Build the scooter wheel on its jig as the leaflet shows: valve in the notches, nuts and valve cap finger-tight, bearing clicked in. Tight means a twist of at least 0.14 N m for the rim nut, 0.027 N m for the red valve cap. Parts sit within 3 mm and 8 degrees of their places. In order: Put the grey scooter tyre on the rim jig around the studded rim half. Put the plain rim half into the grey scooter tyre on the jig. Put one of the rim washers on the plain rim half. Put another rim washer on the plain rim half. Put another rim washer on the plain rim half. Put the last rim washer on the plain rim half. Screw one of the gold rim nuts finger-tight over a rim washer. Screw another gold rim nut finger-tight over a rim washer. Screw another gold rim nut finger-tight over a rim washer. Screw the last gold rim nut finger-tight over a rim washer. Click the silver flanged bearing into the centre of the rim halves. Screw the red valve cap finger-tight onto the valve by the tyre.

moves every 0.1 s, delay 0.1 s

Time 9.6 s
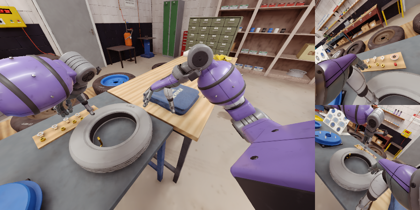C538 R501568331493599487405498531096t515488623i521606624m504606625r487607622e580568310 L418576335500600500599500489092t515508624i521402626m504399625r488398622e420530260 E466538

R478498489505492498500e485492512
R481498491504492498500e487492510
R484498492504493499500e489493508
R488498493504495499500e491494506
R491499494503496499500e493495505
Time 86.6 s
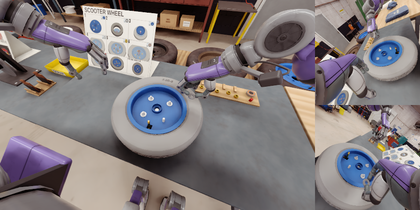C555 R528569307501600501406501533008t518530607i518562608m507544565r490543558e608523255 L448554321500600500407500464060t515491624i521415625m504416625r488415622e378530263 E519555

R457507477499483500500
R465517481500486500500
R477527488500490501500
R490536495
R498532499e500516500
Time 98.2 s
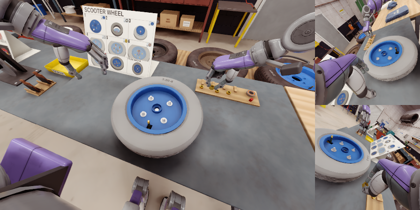C555 R552571323497600503412496548005t515532624i516559625m507545563r490543556e612526249 L448554321500600500407500464060t515491624i521415625m504416625r488415622e378530263 E519555

R450495489499472501500e477500531
R450498489500473500500e474499531
R449501489500473500500e469502533
R452505489499474500500e467506531
R463514491499480500500e473509523
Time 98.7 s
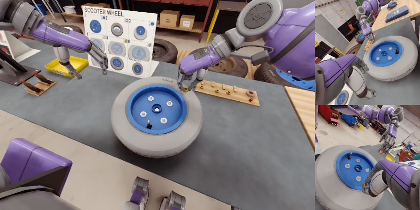C555 R524568317496600500400496498005t515532624i516559625m507545563r490543556e598527266 L448554321500600500407500464060t515491624i521415625m504416625r488415622e378530263 E519555

R481527496500489501500e485515511
R493529498
R499517500
R500506500
hold
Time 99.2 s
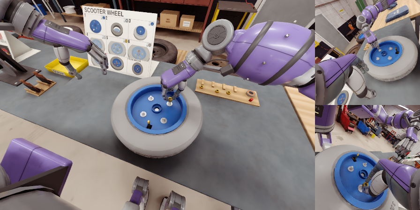C555 R514579315495600499403495478005t515532624i516559625m507545563r490543556e590533272 L448554321500600500407500464060t515491624i521415625m504416625r488415622e378530263 E519555

hold
hold
R501502500500500499500
R500503500
R500504500
R500504500501500500500
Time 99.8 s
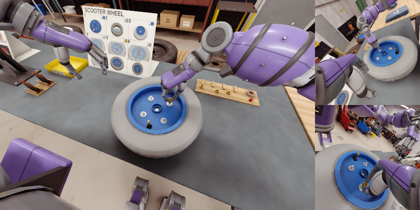C555 R514580315496600499402496478005t515532624i516559625m507545563r490543556e590533272 L448554321500600500407500464060t515491624i521415625m504416625r488415622e378530263 E519555

R500505500
R500506500
R500506500
R500506500500503500500
R500504500500522500500
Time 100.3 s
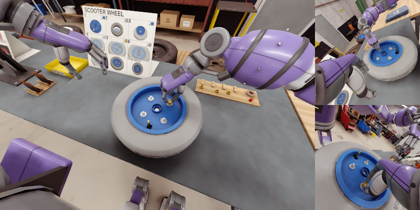C555 R514583315496600500402496478005t515532624i516559625m507545563r490543556e591535272 L448554321500600500407500464060t515491624i521415625m504416625r488415622e378530263 E519555

R501502500500541500500e524486482
R501502500500545500500
R500502500500542501500
R500501500500534501500
R500501500501518501500e504499496
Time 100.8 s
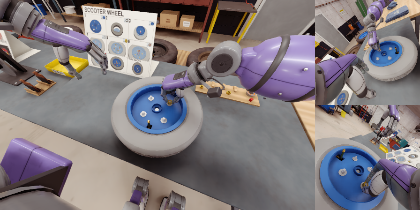C555 R514583315497600502408497540004t514533624i516559625m507545563r490543556e599528265 L448554321500600500407500464060t515491624i521415625m504416625r488415622e378530263 E519555

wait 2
Rt502510497i501491497
Rt501504499i501496499
Rt500499500i500501500
Rt500499500
Rt500499500i499502500
Rt500498500i499502500
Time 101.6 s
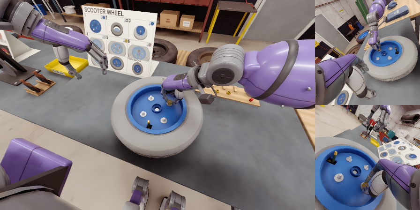C555 R514583315497600503416496553007t514531625i516561625m507545563r490543556e600527264 L448554321500600500407500464060t515491624i521415625m504416625r488415622e378530263 E519555

Rt500498500i500503500
Ri500501500
Rt501499500i500501500m500499504r500498504
R501501493499500499500i500501500r500499505
R503503485497500497500m499499508r500499505
R508503496498500497500i500501500r500499506
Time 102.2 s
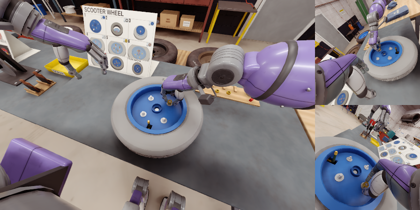C555 R514584314497600502416497553010t514528624i515564625m507544565r490542559e600527264 L448554321500600500407500464060t515491624i521415625m504416625r488415622e378530263 E519555

R513502515499500498500i500498500m499500505
R506501524m500500502r500499503
R490500519i500493499m500500502
R480499502i500497500e486496513
R481500483i500499500m500500502r500500501e494495505
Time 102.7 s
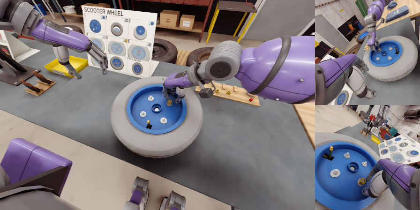C555 R515584318500600500415500553011t515528624i515566626m506543572r490541565e598528266 L448554320500600500407500464060t515491624i521415625m504416625r488415622e378530263 E519555

R495500477i500501500e507497494
R510500479t508505500e515499486
R519499499t505505499
R520500517t501501500
R506501524
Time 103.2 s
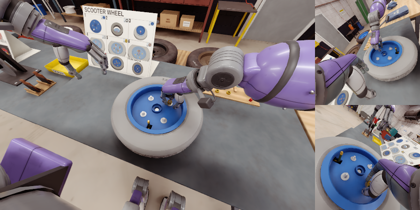C555 R515584312500600500415500553012t516528625i516567626m506543574r490540565e601526264 L448554321500600500407500464060t515491624i521415625m504416625r488415622e378530263 E519555

R490501519i499494499
R480500502
R481500483i500499500e493496506
R495500476e507495494
R510499479t508505499
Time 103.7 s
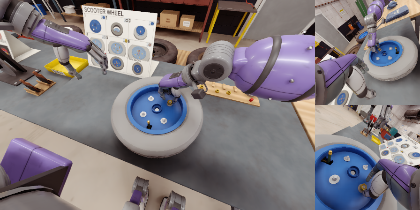C555 R511585316501600500416501554015t508524625i515565625m506543574r490541565e596526268 L448554320500600500407500464060t515491624i521415625m504416625r488415622e378530263 E519555

R519499498t505505499
R519500518t501501500
R507501525t499500500
R490501519
R480500501
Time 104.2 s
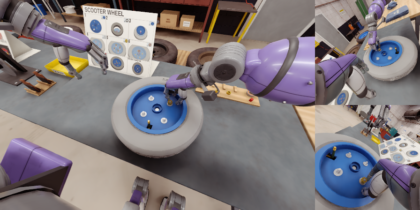C555 R517584317500600500415500553011t516528624i515567626m506543574r490541565e600527265 L448554321500600500407500464060t515491624i521415625m504416625r488415622e378530263 E519555

R481500483e496495504
R495500476e507495494
R510500478t509504500e515497486
R519500498t506505500
R518500518t501501500
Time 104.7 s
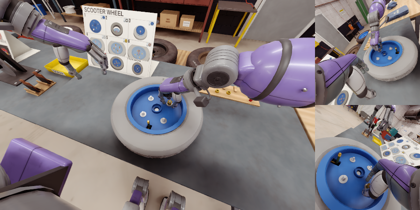C555 R513584311501600501416500553012t514527624i515565626m506543574r490541565e600525265 L448554321500600500407500464060t515491624i521415625m504416625r488415622e378530263 E519555

R506500525
R490501520
R480500502
R480500483
R495499476e505495495
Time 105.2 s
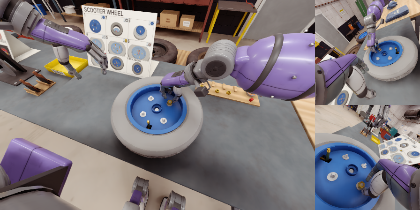C555 R513584318501600500415501553012t513527624i515566626m506543574r490541565e596526268 L448553320500600500407500464060t515491624i521415625m504416625r488415622e378530263 E519555

R510499479t509505500e515496486
R520500498t505506500e513498487
R520501517t501502500
R507501524t499500500
R490501519
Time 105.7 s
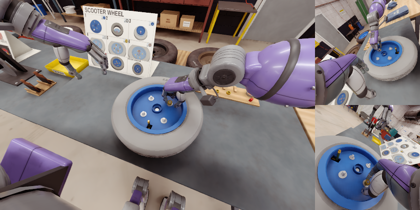C555 R517584314500600501415500553012t516529625i515570626m506543574r490541565e601525264 L448554321500600500407500464060t515491624i521415625m504416625r488415622e378530263 E519555

R479500501
R480499483
R495499477
R510500479t509505500e515497486
R519500498t506506499e512497488
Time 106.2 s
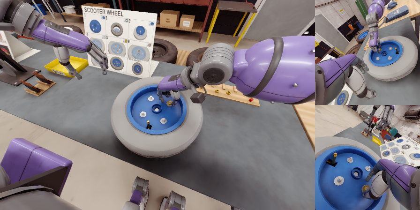C555 R511585313501600500415500553015t511524625i515566626m506543574r490541565e597526267 L448554321500600500407500464060t515491624i521415625m504416625r488415622e378530263 E519555

R520500517t501502500e506500494
R515500519t499500500e501501499
R507501508
hold
Rt497497500
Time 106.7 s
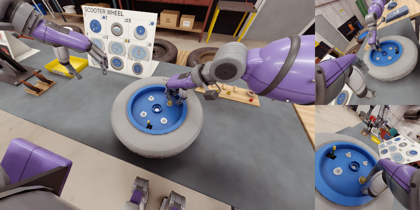C555 R518584316500600500416500554009t517531624i515566626m506543574r490541565e601525264 L448554321500600500407500464060t515491624i521415625m504416625r488415622e378530263 E519555

R501501501t497496500
R494501506t496496500
R484501511t496495501
R479501500t498498501
R480500483t501501500
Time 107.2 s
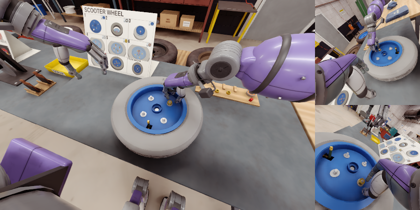C555 R515585319501600500416500554012t514527624i515565626m506543574r490541565e597525267 L448554321500600500407500464060t515491624i521415625m504416625r488415622e378530263 E519555

R496499477
R510500479t508506500e515496486
R519500498t505505499
R519500517t501501500
R506500524
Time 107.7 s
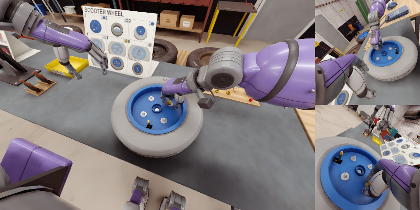C555 R515585312500600501415500553012t515528625i516567626m506543574r490541565e600524264 L448554321500600500407500464060t515491624i521415625m504416625r488415622e378530263 E519555

R490500520
R480500502
R481500483
R495500476e507495494
R510500479t509505500e515496486
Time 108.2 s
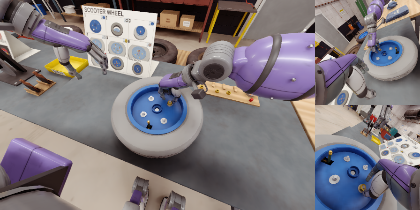C555 R511585316501600500416501554016t507524625i515566626m506543574r490541565e596525268 L448554321500600500407500464060t515491624i521415625m504416625r488415622e378530263 E519555

R519499498t505505499e512499488
R519500517t501502500e505501495
R506501525t499500500e494501506
R490501520
R480500501
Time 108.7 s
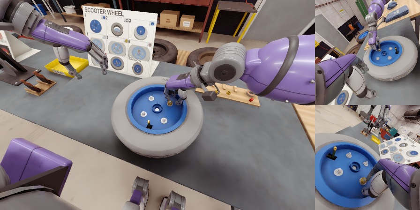C555 R517585317500600500415500553011t516529625i515567626m506543574r490541565e599524265 L448554321500600500407500464060t515491624i521415625m504416625r488415622e378530263 E519555

R481500482
R495499477
R510499479t509505500
R519500498t505505499
R519501517t501502500e505499495
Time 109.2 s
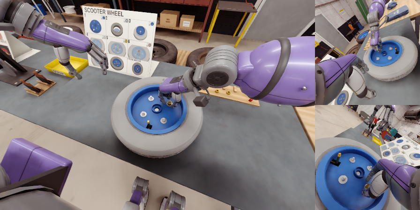C555 R513585311501600500416500554012t514527625i515565626m506543574r490541565e599524265 L448554321500600500407500464060t515491624i521415625m504416625r488415622e378530263 E519555

R506500525t499500500
R490500520
R480500501
R481500483
R495500477
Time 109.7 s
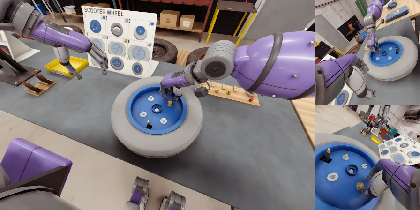C555 R513585318501600500415501553012t513527625i515566626m506543574r490541565e596524268 L448554321500600500407500464060t515491624i521415625m504416625r488415622e378530263 E519555

R510500479t509505500e515496486
R519500498t506506499
R520500516t501502500
R508500517t499500500
R494501506
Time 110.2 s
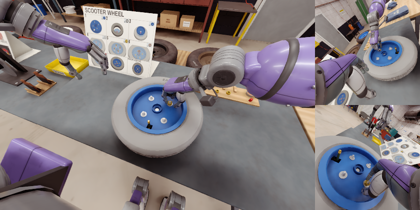C555 R517585314500600501415500553013t516529624i516570626m506543574r490541565e600524264 L448554321500600500407500464060t515491624i521415625m504416625r488415622e378530263 E519555

R488500498
hold
hold
hold
R500500500
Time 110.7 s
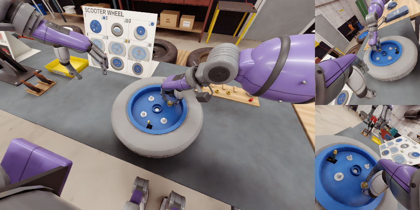C555 R514585315501600500415500553011t515528624i515565626m506543574r490541565e598524266 L448554321500600500407500464060t515491624i521415625m504416625r488415622e378530263 E519555

R499500500500499500500
R500500500500489500500
R500500500500477500500
R500500500500480500500
R499500500
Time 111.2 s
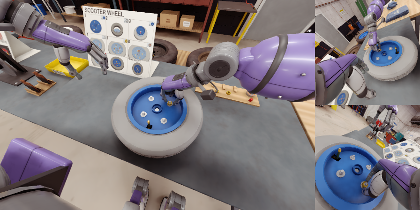C555 R514585315501600501408500538011t515528624i515565626m506543574r490541565e598526267 L448554321500600500407500464060t515491624i521415625m504416625r488415622e378530263 E519555

hold
R500500500
hold
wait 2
R501501500
hold
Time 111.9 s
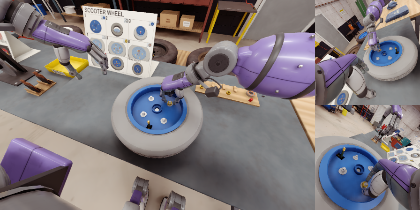C555 R514585315501600500405500532011t515528624i515565626m506543574r490541565e597527267 L448554321500600500407500464060t515491624i521415625m504416625r488415622e378530263 E519555

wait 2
Rt500504500i500495500
Rt500505500
Rt500505500i500494500
Rt500505500
Rt500507498i501492498
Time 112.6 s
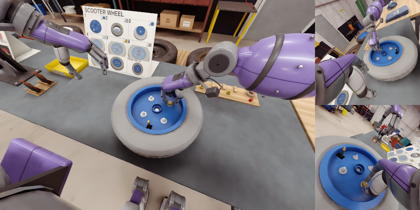C555 R514585315501600500405500532006t515532625i515562626m506543574r490541565e597527267 L448554321500600500407500464060t515491624i521415625m504416625r488415622e378530263 E519555

Rt502516494i503483493m500500497r500500498
Rt503524490i505475489r500500497
Rt503525490i505475489m500500497
R500499500500502500500m500500497r500500497
R500499500500506500500m500500497r500500497
R500499500500510500500m500500497e501491499
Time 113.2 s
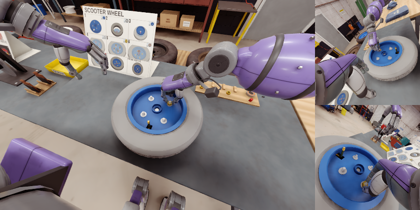C555 R514585315501600500406500534003t515534624i516559625m506543570r490541562e597527267 L448554321500600500407500464060t515491624i521415625m504416625r488415622e378530263 E519555

R500499500500512500500m500500497r500500497
R500499500500512500500
R500499501500510501500t505525490m500500497r500501497
R500499501500508501500
R500499501501508500500t507525490m500500497
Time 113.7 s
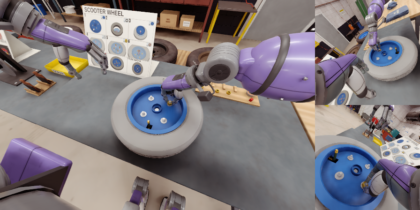C555 R514585315500600500415500552003t513533624i516559625m507544566r490541557e598523266 L448554321500600500407500464060t515491624i521415625m504416625r488415622e378530263 E519555

R500499500501508499500m500501498r500501499
R500499500500507500500t506520493i503481493m500501498
R499500498499507501500t504515495i502487495r500501499e498496501
R498499498500508500500t505517494i503486495
R498499498500507500500t505520493i503483493
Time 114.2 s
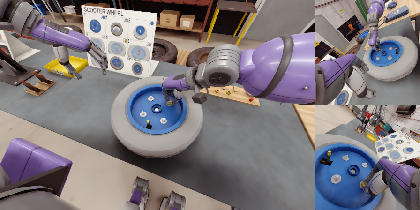C555 R515584315500600500423500564002t514534624i516558625m507545563r490543556e598521266 L448553320500600500407500464060t515491624i521415625m504416625r488415622e378530263 E519555

R498500498500507500500t506523491i504481492
R498500498499507500500t507525490i504478490
R498500497499508500500
R497500497500507500500
R497499497500507500500i504480491
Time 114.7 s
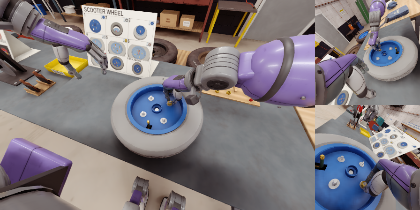C555 R515584315501600501433500575000t512536624i516557625m507545563r490543556e598521266 L448553320500600500407500464060t515491624i521415625m504416625r488415622e378530263 E519555

R497499497499507500500
R497499498500507500500
R497499498500507500500t510524490
R497499498500508501500
R497499498500506501500
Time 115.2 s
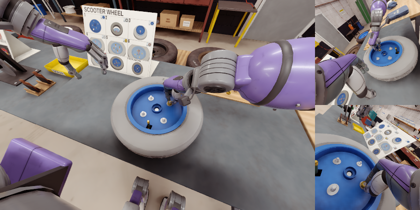C555 R515584315501600501445500583000t511536623i516556625m507545563r490543556e597522267 L448553320500600500407500464060t515491624i521415625m504416625r488415622e378530263 E519555

R497499498500503500500t512524490
hold
hold
Rt508515495i502488495
Rt501503499i500498499
Rt500499500i500501500
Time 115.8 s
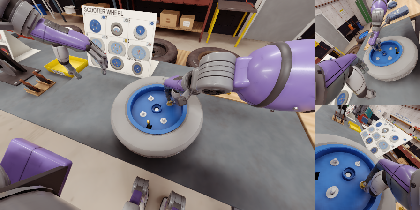C555 R515584316500600501449499586000t511536623i516556625m507545563r490543556e597523267 L448553320500600500407500464060t515491624i521415625m504416625r488415622e378530263 E519555

Rt501499500i500501500
Rt502499500i500502500
Rt502499500i500502500
Rt503496500i499505500m500499503r500499503
Rt506495500i499505500m500500504r500498506
Rt507496501m500497506r500497507
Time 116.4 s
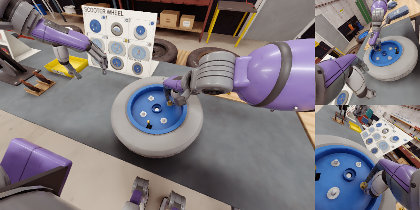C555 R514584315500600501449499586006t509531624i516560625m507544563r490542556e597523267 L448553320500600500407500464060t515491624i521415625m504416625r488415622e378530263 E519555

Rt507498501i500502501m500499507r500499506
Rt503500501i500501501m500500504r500500504
Rt500501500m500501504r500500503
Rt498501500
Rr500500501
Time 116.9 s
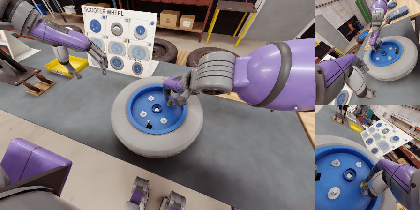C555 R514584315500600501448499586012t517527625i516565626m507543572r490540565e597523267 L448553320500600500407500464060t515491624i521415625m504416625r488415622e378530263 E519555

Rt499501500m499501502
R500501499499494500500e500495499
R500501499499480499500
R500500500500468499500
R501500501500464500500
R500500501500464501500
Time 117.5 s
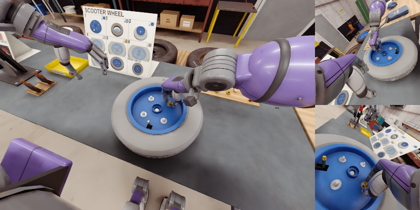C555 R514585315501600500428501569011t515528625i516565626m506544574r490540566e598521267 L448554321500600500407500464060t515491624i521415625m504416625r488415622e378530263 E519555

R500500501500464500500
R499500500500469500500
R499499500500483501500
hold
hold
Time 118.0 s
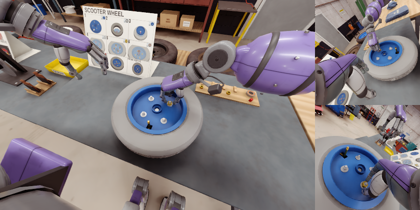C555 R514585315500600500402500521011t515528625i516565626m506544574r490540566e596526268 L448554321500600500407500464060t515491624i521415625m504416625r488415622e378530263 E519555

hold
Rt500505500i500494500
Rt500506500
Rt500506500i500494500
Rt500503499i500496499
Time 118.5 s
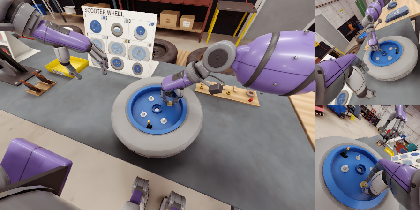C555 R514585315500600500402500520006t515532625i516561626m506544574r490540566e596526268 L448554321500600500407500464060t515491624i521415625m504416625r488415622e378530263 E519555

Rt501512496i502487495m500500498r500500498
Rt502521492i504478491m500500497r500500497
R500500500500502500500t503526490i505475489
R500500500500507500500m500500497r500500497
R500500500500511500500i505475489m500500497r500500497
R500500500500513500500
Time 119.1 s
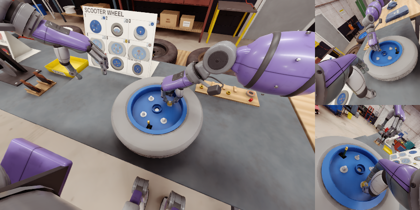C555 R514585315500600500404500527004t515533624i516559625m506544571r490540562e596526268 L448554321500600500407500464060t515491624i521415625m504416625r488415622e378530263 E519555

R501500500500513500500t504526490m500500497r500500497e503488497
R501500500500514500500
R500499500500512500500m500500497r500501497
R500499500500510500500
R501500500500509500500t507526489m500500497r500501498
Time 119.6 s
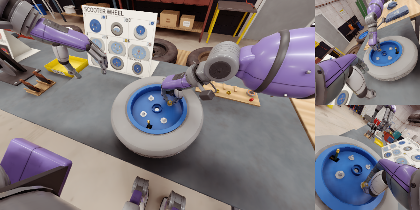C555 R514584315500600500413500549004t512533624i516559625m506545567r490541558e597520267 L448553320500600500407500464060t515491624i521415625m504416625r488415622e378530263 E519555

R500500500500508500500
R500500500500507500500m500500497r500501499
R499499498500507500500
R498499497500507500500
R497499497500507500500e498496501
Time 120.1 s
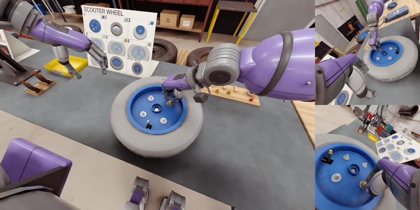C555 R515584315501600501421500562000t514536623i516557625m506545563r490542556e598518266 L448553320500600500407500464060t515491624i521415625m504416625r488415622e378530263 E519555

R497499497500507500500
R497500497499507500500
R497499497499507500500
R498499497500507500500t508523491i504478490r499501499
R498499497500508500500
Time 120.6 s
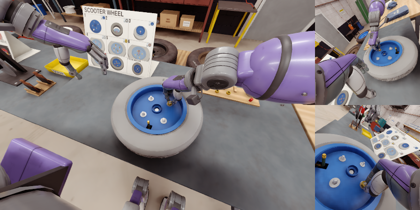C555 R515585315501600500431500572000t512536623i516557625m506545563r490542556e597518266 L448554321500600500407500464060t515491624i521415625m504416625r488415622e378530263 E519555

R497499498500508500500
R497499497500507500500t509522491
R497499497499507501500e498500502
R497500497499507501500
R497499497500507500500t511522491i502479490
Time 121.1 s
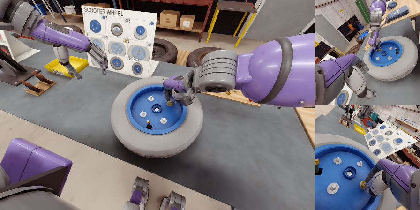C555 R515584315500600500443500582000t511536623i518557625m506545563r489543555e597519267 L448553320500600500407500464060t515491624i521415625m504416625r488415622e378530263 E519555

R497499498500506500500
hold
R496499497t513523491i501479490
hold
hold
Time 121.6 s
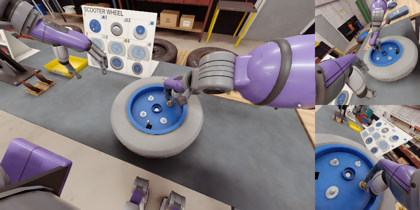C555 R515584316500600501449499586000t511536623i519556625m506545563r489543555e596519267 L448553320500600500407500464060t515491624i521415625m504416625r488415622e378530263 E519555

Rt509515495i501487494
Rt502503499i501498499
Rt500499500i500501500
Rt500499500i500501500
Rt502499500i500501500
Rt502498500i500502500
